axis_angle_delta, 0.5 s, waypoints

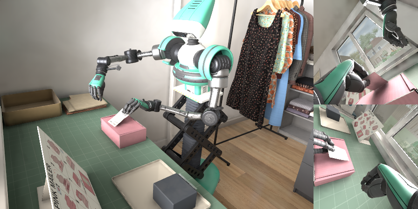R 576 -166 923, 0 0 -100, 72 69 0, 0, tips 15 41 124, 22 51 126, 4 49 125, -13 51 122, -27 53 109. L 496 3 886, 90 16 -42, -41 -7 -91, 0, tips 16 -43 124, 22 -53 125, 4 -54 125, -12 -52 120, -27 -51 109. Base. Camera 991 1095 1440, -50 -77 -39, -85 53 3

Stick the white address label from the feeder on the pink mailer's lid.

right position: 0.0 0.0 0.0; thumb: 0.0 0.2 -0.1; index: 0.0 -0.2 -0.1; middle: 0.0 0.0 0.0; ring: 0.0 0.0 0.0; little: 0.0 0.1 0.0
left position: -1.1 -0.1 -2.7; rotation: 0.32 0.94 0.14 0.1; thumb: 0.1 -1.0 -0.4; index: -0.1 0.9 -0.4; middle: 0.0 0.4 -0.2
base: 0.0 0.0 0.0
